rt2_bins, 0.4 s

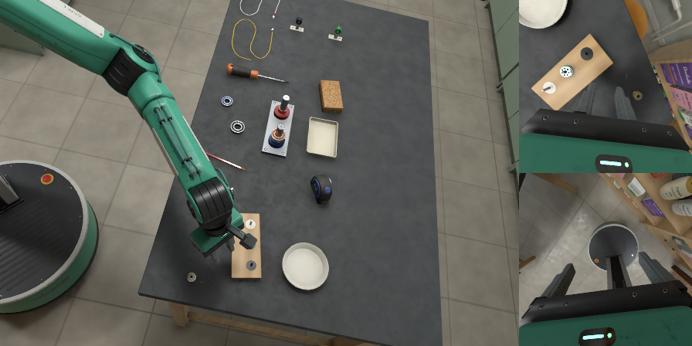R 346 27 316, 0 0 -100, 0 -100 0, 110. L 713 420 73, 27 0 -96, 0 -100 0, 34. Camera 892 206 995, -27 40 -88, 66 74 14

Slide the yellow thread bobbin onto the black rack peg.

0 128 128 128 128 128 128 0 118 76 125 128 128 128 177
